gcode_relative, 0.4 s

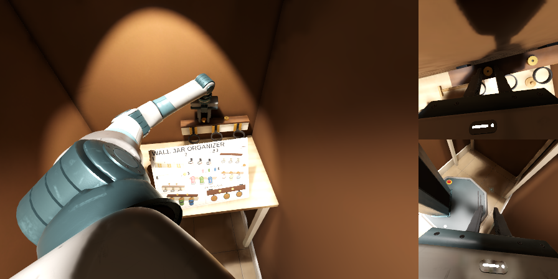R 188 -175 701, 18 56 -81, 98 -17 10, 30. L 596 655 1010, 16 22 -96, 76 -65 -3, 35. Base. Head 48 46. Camera 107 62 1651, 46 52 -72, 75 -66 0

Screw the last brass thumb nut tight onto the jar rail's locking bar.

T2 G91 G1 X-1.3 Y-0.3 Z0.4 A-5.5 B-5.4 C26.7 S35.1
